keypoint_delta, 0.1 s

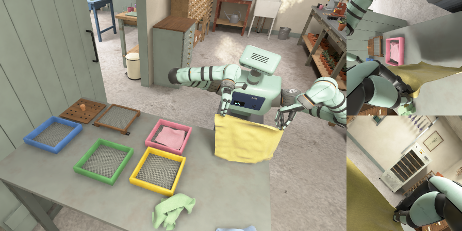R 249 551 700, -12 93 -36, -30 -38 -87, 0, tips 11 33 105, 16 42 105, 4 39 105. L 481 550 621, -18 84 -51, 73 -24 -64, 0, tips 10 -38 104, 19 -40 105, 3 -44 106. Base. Camera 858, 3 63 77, 100 -4 0

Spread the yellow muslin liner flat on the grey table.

R511499523501501502501501502t502516494i500489495m500496497 L512500523501501501503502503t504486495i497511495m501507497 B500500500
